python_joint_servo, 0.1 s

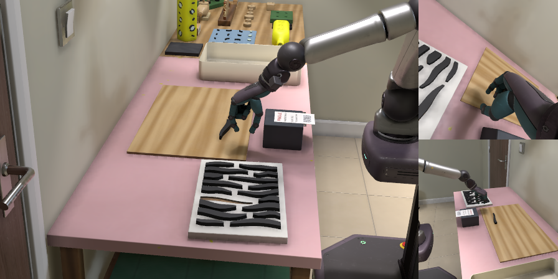R joints -86 29 -69 102 13 35 25, 510 222 82, -1 0 -100, 99 -10 -1, 15, tips 15 26 124, 16 67 125, 6 43 74, -10 41 66, -21 40 59. Torso joints 468. Base. Camera 428 1778 774, 10 -90 -42, -99 -12 2
arm.servo_j([-1.505, 0.499, -1.210, 1.778, 0.230, 0.609, 0.430])
arm.gripper.move(0.015)
arm.move_thumb(0.015, 0.026, 0.124)
arm.move_index(0.016, 0.067, 0.125)
arm.move_middle(0.006, 0.043, 0.074)
arm.move_ring(-0.010, 0.041, 0.066)
arm.move_little(-0.021, 0.040, 0.059)
torso.move(0.468)
base.move(0.000, 0.000, 0.000)

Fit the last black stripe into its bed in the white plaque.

arm.servo_j([-1.322, 0.460, -1.164, 1.789, 0.247, 0.574, 0.324])
arm.gripper.move(0.013)
arm.move_thumb(0.015, 0.028, 0.125)
arm.move_index(0.015, 0.066, 0.125)
arm.move_ring(-0.010, 0.041, 0.065)
